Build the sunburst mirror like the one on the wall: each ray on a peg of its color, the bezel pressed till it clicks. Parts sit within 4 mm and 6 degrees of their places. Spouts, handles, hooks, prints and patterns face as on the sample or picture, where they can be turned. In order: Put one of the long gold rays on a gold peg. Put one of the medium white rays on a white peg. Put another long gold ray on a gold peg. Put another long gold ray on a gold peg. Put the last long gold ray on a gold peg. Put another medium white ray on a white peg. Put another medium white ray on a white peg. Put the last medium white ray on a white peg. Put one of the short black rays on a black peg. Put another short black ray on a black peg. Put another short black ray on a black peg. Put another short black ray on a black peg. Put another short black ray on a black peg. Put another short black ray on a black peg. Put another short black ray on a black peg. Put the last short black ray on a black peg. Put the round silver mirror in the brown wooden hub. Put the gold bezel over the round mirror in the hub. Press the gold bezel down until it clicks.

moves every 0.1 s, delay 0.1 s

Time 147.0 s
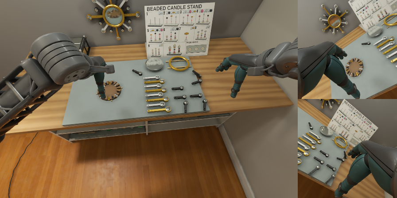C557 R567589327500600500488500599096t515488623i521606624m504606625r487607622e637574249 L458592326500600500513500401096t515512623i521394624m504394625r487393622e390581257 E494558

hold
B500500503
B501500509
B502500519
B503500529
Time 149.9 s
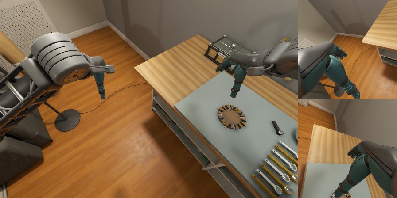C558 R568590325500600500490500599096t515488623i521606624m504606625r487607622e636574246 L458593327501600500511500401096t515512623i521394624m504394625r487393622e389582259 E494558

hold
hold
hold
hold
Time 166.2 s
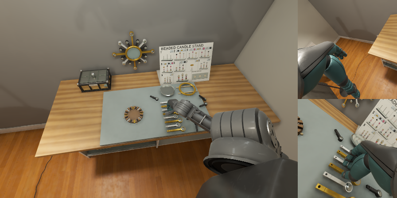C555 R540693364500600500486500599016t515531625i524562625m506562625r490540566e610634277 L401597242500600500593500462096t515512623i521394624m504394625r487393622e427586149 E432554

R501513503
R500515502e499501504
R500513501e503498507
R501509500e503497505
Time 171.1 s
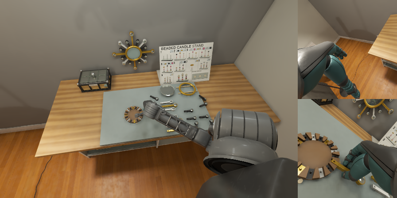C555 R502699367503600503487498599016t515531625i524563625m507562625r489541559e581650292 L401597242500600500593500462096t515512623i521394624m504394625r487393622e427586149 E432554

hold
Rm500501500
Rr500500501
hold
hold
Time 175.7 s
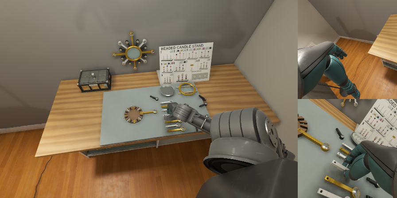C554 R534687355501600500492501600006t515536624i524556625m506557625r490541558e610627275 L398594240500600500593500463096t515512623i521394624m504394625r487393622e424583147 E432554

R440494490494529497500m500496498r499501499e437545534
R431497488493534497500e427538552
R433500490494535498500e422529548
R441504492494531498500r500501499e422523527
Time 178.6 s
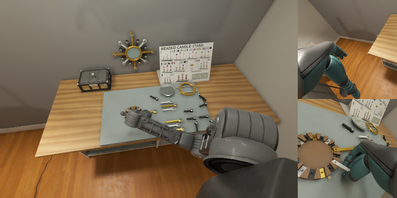C555 R497700350498600498562503579016t514530625i524561625m506562625r490543556e565654292 L401597242500600500593500462096t515512623i521394624m504394625r487393622e427586149 E432554

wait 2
R500494500
R501488500
R500482501t501500500r500498504
R501481501t501501500r500497506
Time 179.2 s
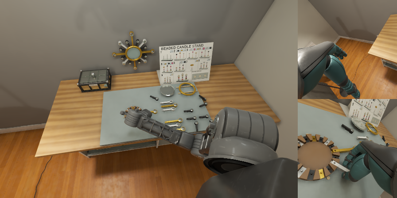C555 R497698350498600498562503579017t514530625i524562625m506562625r490543556e565654292 L401597242500600500593500462096t515512623i521394624m504394625r487393622e427586149 E432554

R502486500500496500500t501501499r501498507
R504493498500491500500r500499506e515496507
R508497497500482500500r500500504
R511497497500474500500
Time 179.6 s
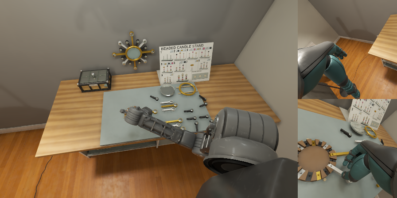C555 R498693350498600498557503582016t515531624i524562625m506562625r490540564e568653294 L401597242500600500593500462096t515512623i521394624m504394625r487393622e428586149 E432554

R515498495500468500500
R516499494501465500500
R517498495501463500500e556470516
R517498495500463500500e554463519
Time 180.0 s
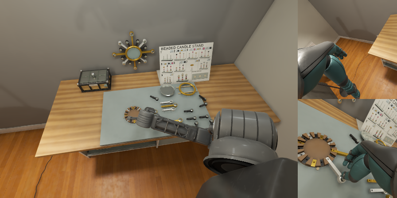C554 R499688346500600498519502598016t515531624i524562625m506562625r490540566e582643296 L398594240500600501593500463096t515512623i521394624m504394625r487393622e424583147 E432554

R517498495500463500500e551458520
R516498494500463501500e546454520
R516499495500463501500e541450523
R516498496501463501500e534445525
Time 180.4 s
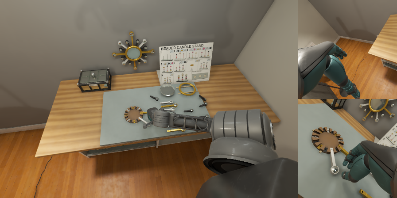C554 R506687344501600498467502594016t515531624i524562625m506562625r490540566e603627304 L398594240500600501593500463096t515512623i521394624m504394625r487393622e424583147 E432554

R517499495501463500500e527444526
R516499494500464501500e520451519
R514499495500467501500e513462513
R512499497500471501500e511474504
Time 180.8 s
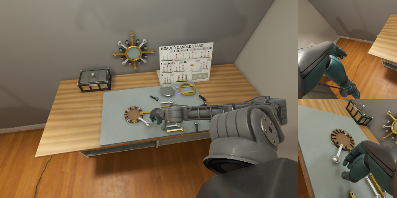C554 R512687342502600499424502565016t515531624i524562625m506562625r490540566e614606313 L398594240500600501593500463096t515512623i521394624m504394625r487393622e424583147 E432554

R511500497500473500500e509490493
R512500497500474500500e508500485
R511500496500474500500e506503486
R512501496501472500500e504502491
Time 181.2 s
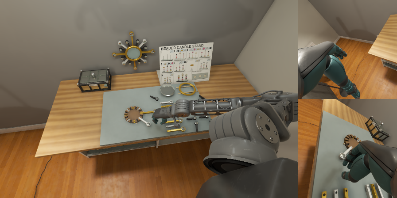C555 R521690342502600500405502531016t515531624i524562625m506562625r490540566e622604313 L401597242500600501593500462096t515512623i521394624m504394625r487393622e427586149 E432554

R512501496501470500500e501501497
R514501496500468501500e500504497
R514501495500465501500e497512495
R514501494500463501500e494521492
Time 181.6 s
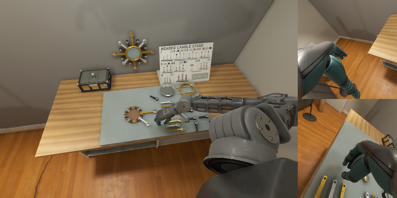C554 R522687339502600501400502491016t515531624i524562625m506562625r490540566e619601309 L398594240500600501593500463096t515512623i521394624m504394625r487393622e424583147 E432554

R514501493500462500500e490525493
R515502494500462500500e488526495
R516502494500462500500e486525497
R516503494500462500500e487516506
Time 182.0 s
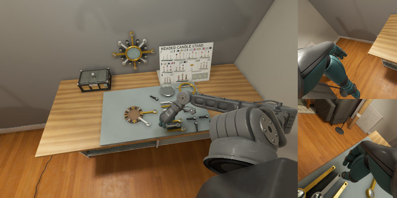C554 R528687336500600501418501443016t515531624i524562625m506562625r490540566e616610306 L398594240500600500593500463096t515512623i521394624m504394625r487393622e424583147 E432554

R516503495500462499500e489501519
R516503495500462499500
R516502496500463500500
R516503494500464500500
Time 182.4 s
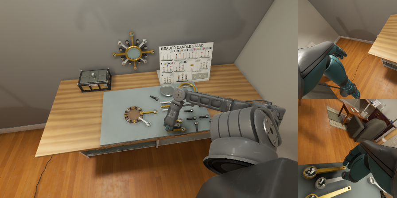C554 R534688334500600500458500409016t515531624i524562625m506562625r490540566e612612312 L398594240500600501593500463096t515512623i521394624m504394625r487393622e424583147 E432554

R514503495500467499500
R511503496500473499500
R508503498500481500500
R506503498500488500500
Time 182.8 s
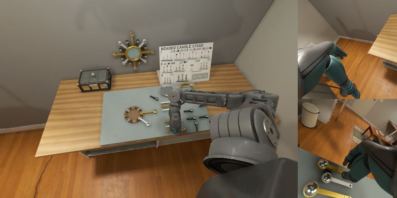C554 R540689332500600500503500400016t515531624i524562625m506562625r490540566e608608321 L398594240500600500593500463096t515512623i521394624m504394625r487393622e424583147 E432554

R503501499500494500500
R500500500
hold
hold
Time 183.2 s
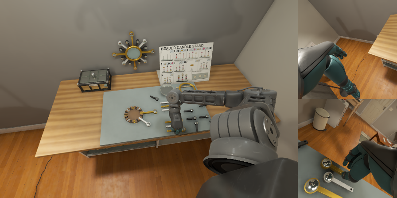C554 R541690332500600500514500401016t515531624i524562625m506562625r490540566e608606323 L398594240500600500593500463096t515512623i521394624m504394625r487393622e424583147 E432554

R500505500
R500511500
R499513500
R499512500
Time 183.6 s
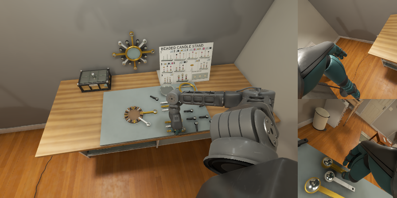C554 R541692332500600500514500401016t515531624i524562625m506562625r490540566e607607323 L398594240500600500593500463096t515512623i521394624m504394625r487393622e424583147 E432554

R500509500
R501506499t500504500i500495500m500495500
hold
R499501500t500504500i500494500m500495500
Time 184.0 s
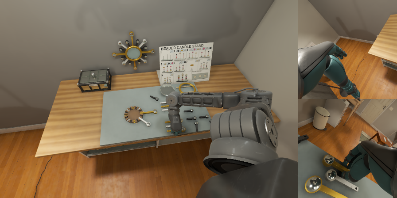C554 R541696332500600500514500401011t515533624i524559626m506559625r490540566e606609323 L398594240500600500593500463096t515512623i521394624m504394625r487393622e424583147 E432554

Rt500504500i500494500m500495500
Rt500499500i500497500m500499500
Rt501504498i499497498m500498498
Rt501509497i498496498m500496498r500500497
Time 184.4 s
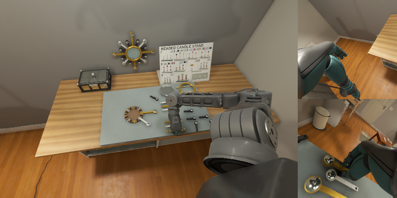C554 R541696332500600500514500401008t515533625i524556626m506557626r490540566e606609323 L398594240500600500593500463096t515512623i521394624m504394625r487393622e424583147 E432554

Ri499497498m500497498
R500499500r500500497
R500495500m500497498r500500497
R501490500i499496499
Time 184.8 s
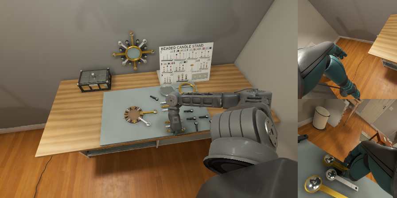C554 R541696332500600500514500401006t515535624i524556625m506556625r490540562e606609323 L398594240500600500593500463096t515512623i521394624m504394625r487393622e424583147 E432554

R501484500r500501497
R500481500
R493483501499504500500r500501497
R486487502499510499500
